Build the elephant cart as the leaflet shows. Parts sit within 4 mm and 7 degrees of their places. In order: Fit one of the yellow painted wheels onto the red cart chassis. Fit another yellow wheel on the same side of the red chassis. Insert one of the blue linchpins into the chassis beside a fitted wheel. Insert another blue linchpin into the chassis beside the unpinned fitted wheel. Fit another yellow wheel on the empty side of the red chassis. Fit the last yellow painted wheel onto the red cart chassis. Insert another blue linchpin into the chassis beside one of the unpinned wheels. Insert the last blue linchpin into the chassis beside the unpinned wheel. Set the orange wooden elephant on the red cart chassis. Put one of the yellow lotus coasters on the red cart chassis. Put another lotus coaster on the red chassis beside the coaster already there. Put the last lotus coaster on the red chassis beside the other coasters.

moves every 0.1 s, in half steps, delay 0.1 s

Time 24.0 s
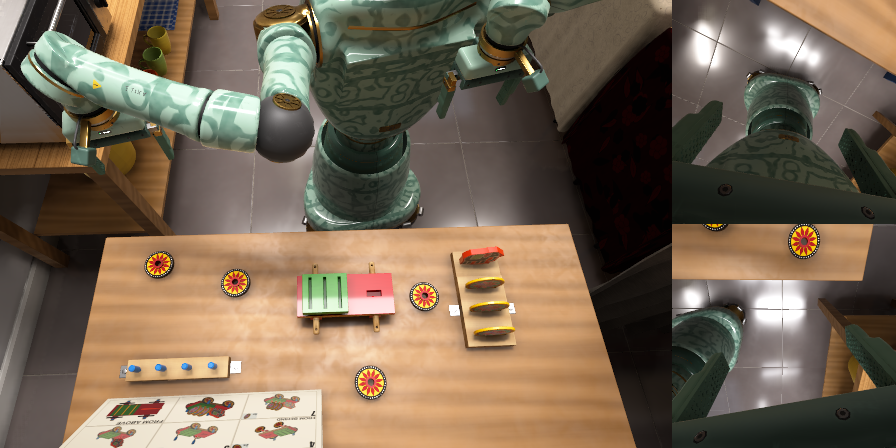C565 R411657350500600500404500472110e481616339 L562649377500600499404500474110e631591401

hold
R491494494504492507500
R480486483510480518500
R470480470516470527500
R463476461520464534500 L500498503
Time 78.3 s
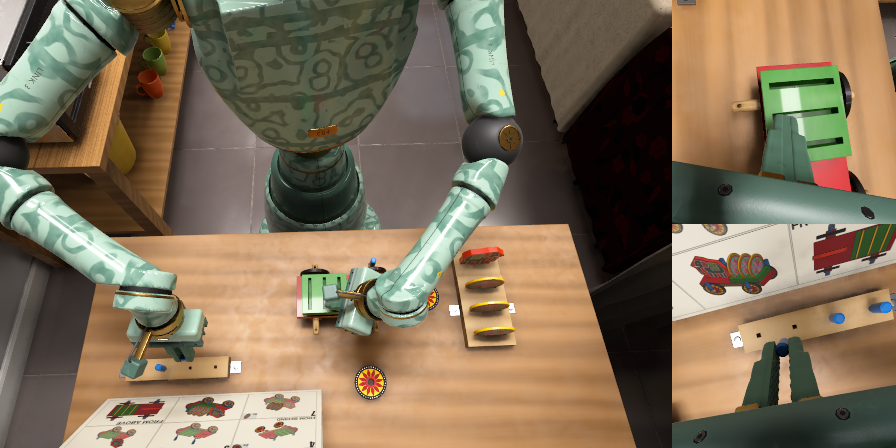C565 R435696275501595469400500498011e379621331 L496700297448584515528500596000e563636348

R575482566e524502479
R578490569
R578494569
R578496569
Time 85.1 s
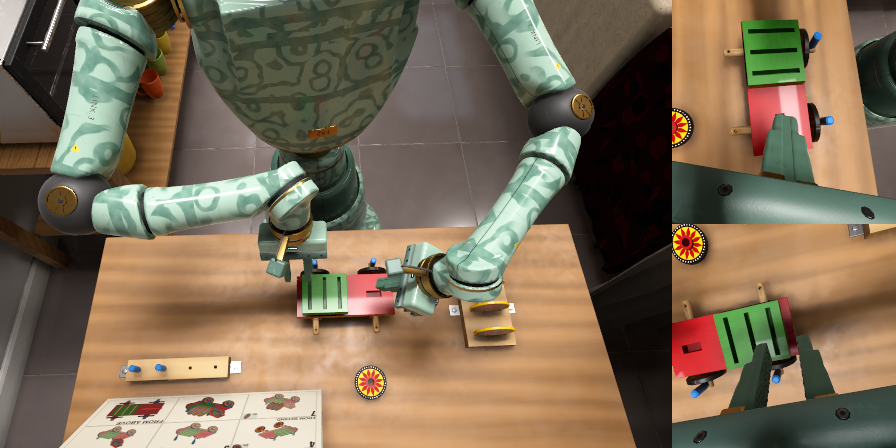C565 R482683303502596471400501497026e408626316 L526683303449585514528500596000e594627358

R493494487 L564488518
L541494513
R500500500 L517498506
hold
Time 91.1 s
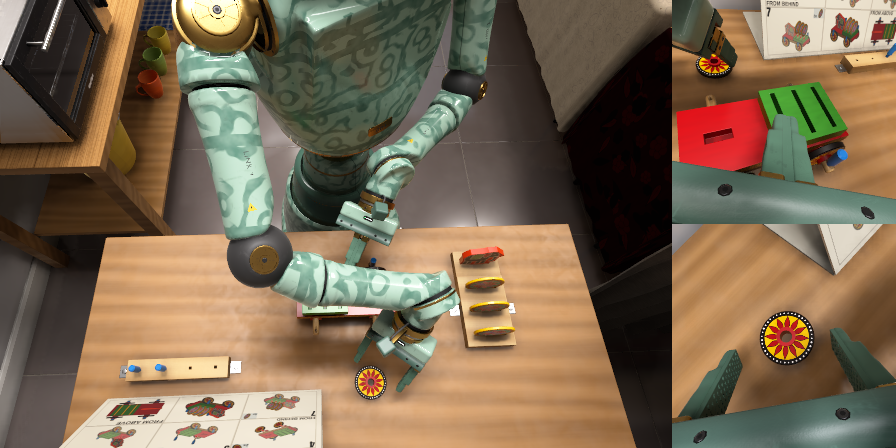C565 R522709266466581452418500557084e473638300 L506693310462550422410500544000e571671411

L503502500
hold
hold
hold
R497508497494500503500 L494508494
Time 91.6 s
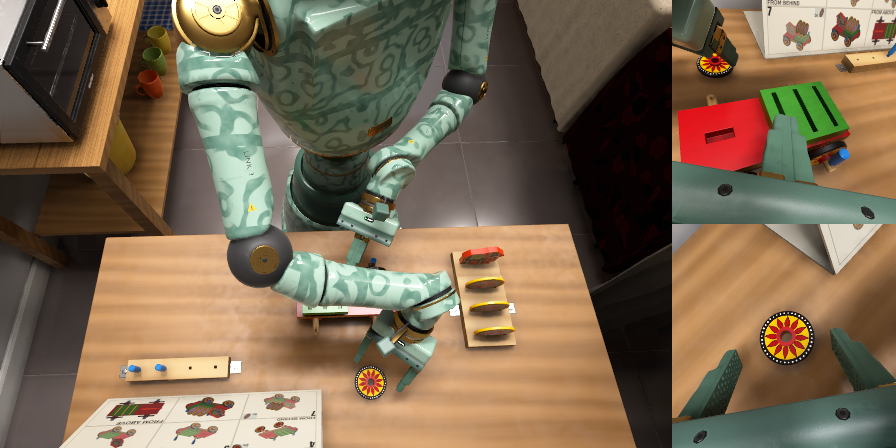C565 R522709266466581452418500557084e473638300 L506694310462550422410500544000e572671411

R494516494487500507496 L489518486
R491524492483500511500 L490522484
R490528487479500513500 L491520489
R489528486477500514500 L494518494
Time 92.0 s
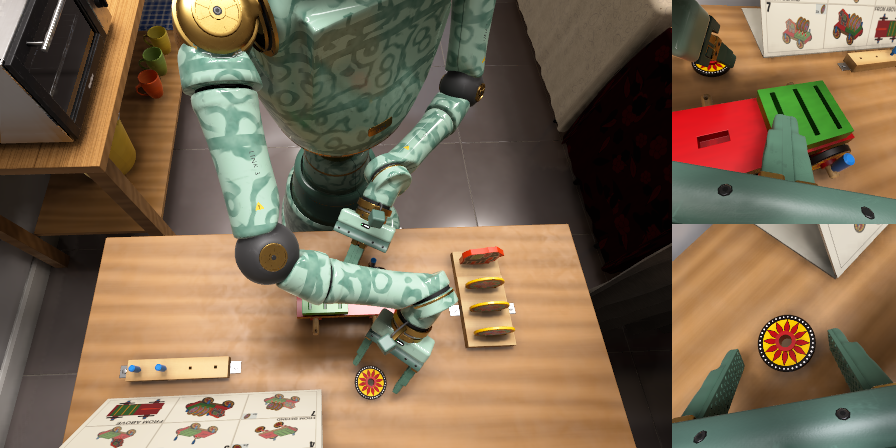C565 R520713264462575446418500557080e476640302 L504697308462550422410500544000e569671409

R489526486477500514500 L499514499
R493518487483500511500 L500512500
R496512493489500509500 L501514501
R497506497 L501516501
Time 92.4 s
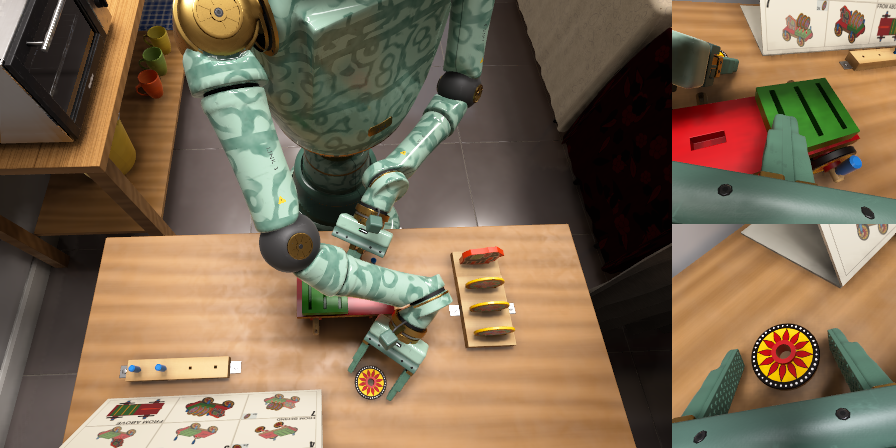C565 R518719261454560435418500557080e485645309 L503699307462548421410500544000e568671409

hold
hold
R501500499499500499460
R501500499499500499460
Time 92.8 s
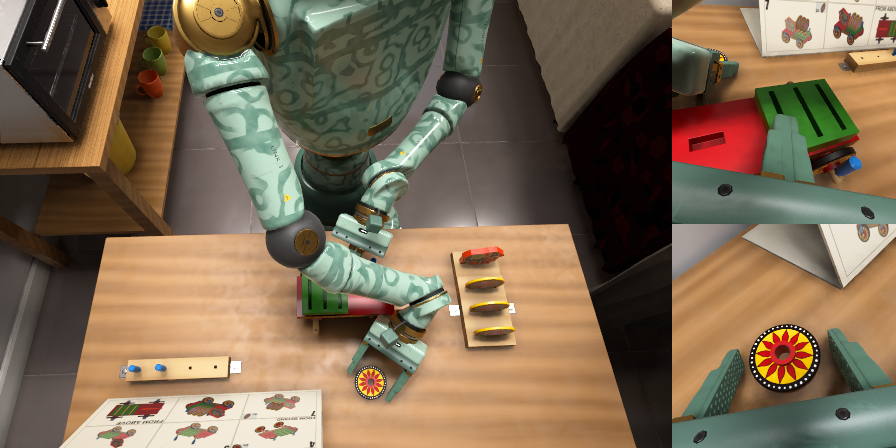C565 R518719261454559434418500557080e485646310 L503699307461548421410500544000e568671409

R500500500500500500460
R499500499500500500490
R500500500500500500490
R500500500500500500490e501494496
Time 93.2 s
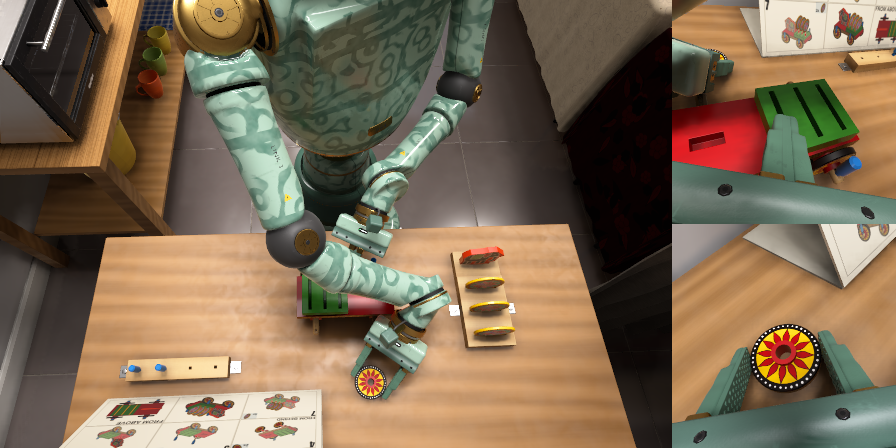C565 R518719261454559433418500557063e485646310 L503699307461548421410500544000e568671409

hold
hold
hold
hold
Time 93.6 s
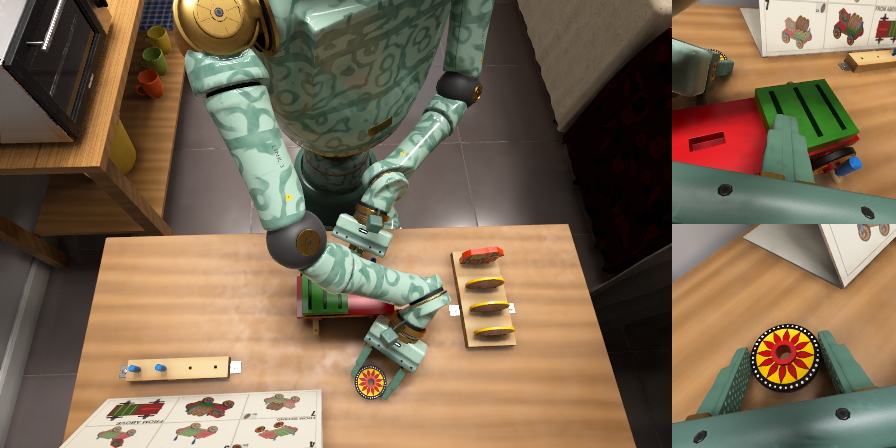C565 R518719261454559433418500557063e485645309 L503699307461548421410500544000e568671409

hold
hold
hold
R500500497
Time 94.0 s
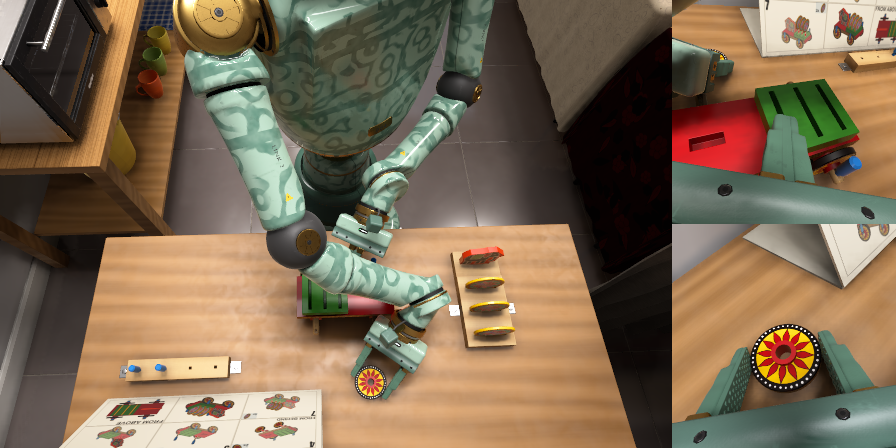C565 R518719261454559433418500557063e485645309 L503699307461548421410500544000e568671409

hold
hold
hold
hold
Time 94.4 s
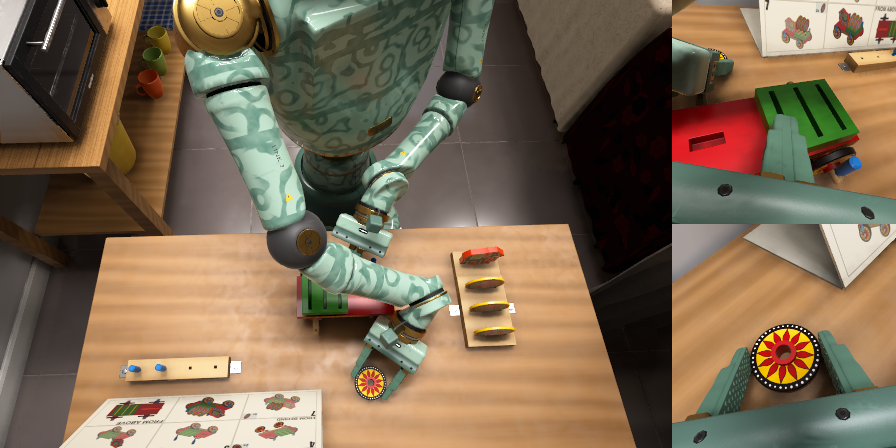C565 R518719261454559433418500557063e485645309 L503699307461548421410500544000e568671409

R500488500504498499500
R501478501508496494500 L501518501
R501478501516492490500 L501520501
R503484503524488487500
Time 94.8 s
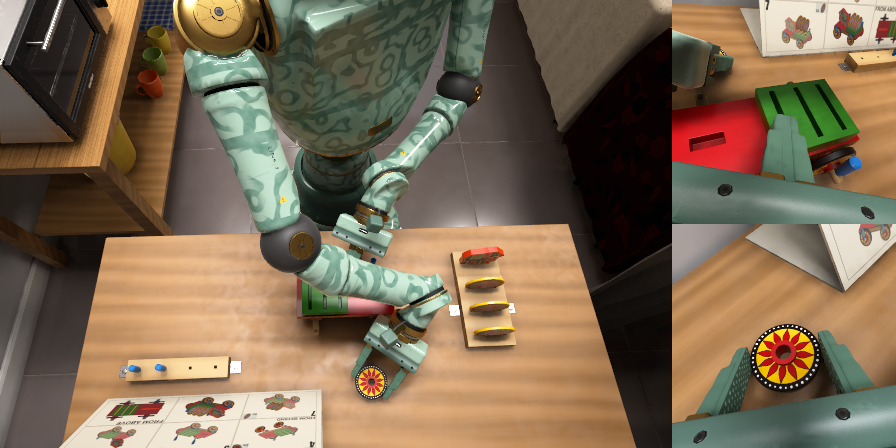C565 R518716261457563435416500555063e479642305 L503699307461548421410500544000e568671409

R504486504528486486500
R504484507530486484500
R504484510530488484500
R504486513531486486500
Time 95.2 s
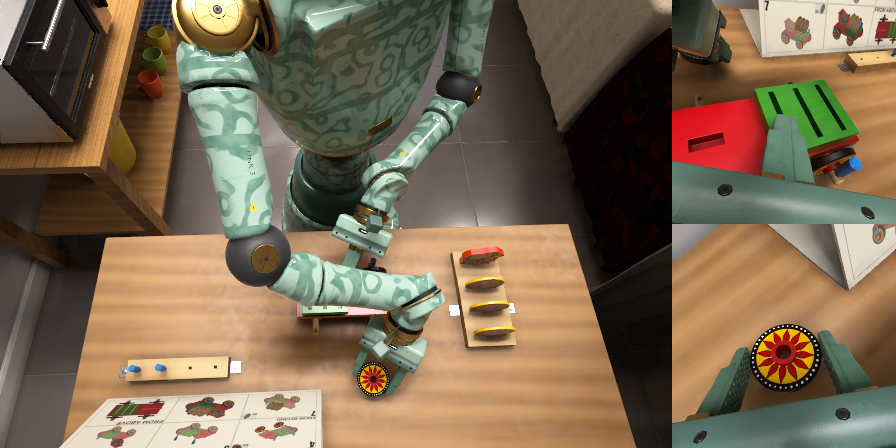C565 R519713262470577444412500547063e471638300 L503699307461547421410500544000e568671409

R504484513530486487500e463472480
R506484514531486489500
R506486517532486490500
R504486518532486490500
